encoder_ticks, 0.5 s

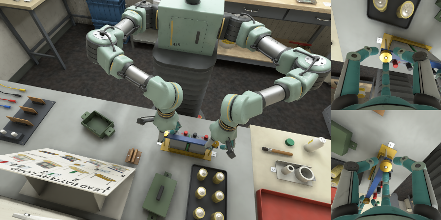R joints 102 10 -103 83 -107 97 46, 526 -3 133, 0 -1 -100, -100 9 0, 40, tips 0 -28 146, 25 14 147, -24 14 146. L joints 102 37 -102 95 -113 101 -19, 527 201 132, 0 0 -100, 71 -70 0, 40, tips 0 28 147, 24 -14 147, -24 -14 147. Torso joints 368. Base. Camera 859 58 776, -56 -11 -82, -22 98 2
3205,2165,877,2990,829,3153,2573,40,0,-28,146,25,14,147,-24,14,146,3203,2472,882,3133,768,3193,1833,40,0,28,147,24,-14,147,-24,-14,147,368,0,0,2048

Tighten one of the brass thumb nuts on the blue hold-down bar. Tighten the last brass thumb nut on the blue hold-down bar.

3204,2164,877,2988,828,3156,2587,31,0,-23,146,20,12,147,-20,12,146,3207,2470,878,3135,766,3194,1820,29,0,23,147,19,-11,147,-19,-11,147,368,0,0,2048
